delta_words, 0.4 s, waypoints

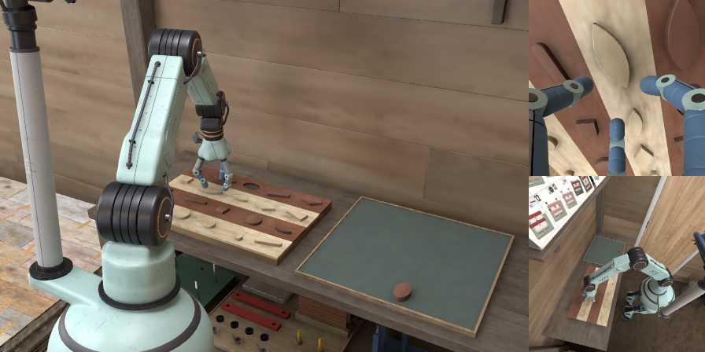R -166 831 1506, 0 100 1, 98 -1 21, 55, tips 0 -36 146, 31 18 147, -30 18 147. Base. Camera 904, -1 48 88, 100 3 0

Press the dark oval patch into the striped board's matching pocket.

R right 109 up 1 near 107 ccw 3 open 1t500500500i500500500m500500500 B500500500
